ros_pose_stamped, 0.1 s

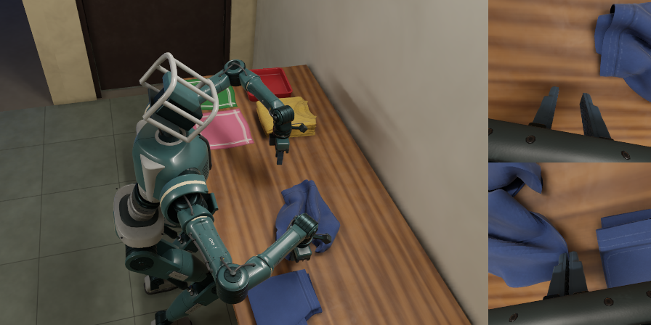R 372 -360 49, -1 14 -99, -2 -99 -14, 2. L 441 36 119, 0 -4 -100, -20 -98 4, 32. Base. Camera -81 -1158 1384, 21 67 -71, 97 -26 5
right_pose: {position: {x: 0.3723, y: -0.3602, z: 0.0495}, orientation: {x: -0.998, y: 0.008, z: 0.004, w: 0.069}}
right_gripper: {position: 0.0022}
left_pose: {position: {x: 0.4409, y: 0.0358, z: 0.1189}, orientation: {x: 0.994, y: -0.103, z: 0.005, w: 0.021}}
left_gripper: {position: 0.0323}
base: {forward: 0.0000, left: 0.0000, turn_left: 0.000}

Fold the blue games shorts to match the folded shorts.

right_pose: {position: {x: 0.3722, y: -0.3604, z: 0.0493}, orientation: {x: -0.998, y: 0.007, z: 0.005, w: 0.070}}
right_gripper: {position: 0.0000}
left_pose: {position: {x: 0.4479, y: 0.0018, z: 0.0933}, orientation: {x: 0.998, y: -0.057, z: 0.004, w: 0.025}}
